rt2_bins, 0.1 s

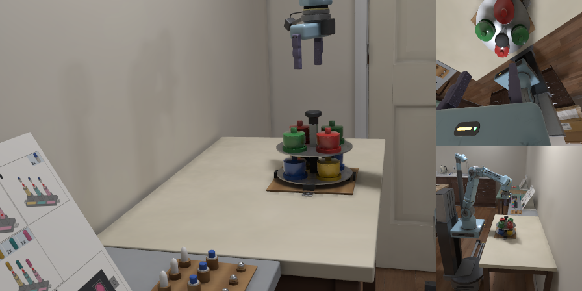R 450 -176 1155, -1 0 -100, -43 -90 0, 72. Base. Camera 265 1160 1287, 31 -92 -24, -95 -30 -6

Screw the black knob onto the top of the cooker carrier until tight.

1 128 128 128 128 128 128 0 128 128 128
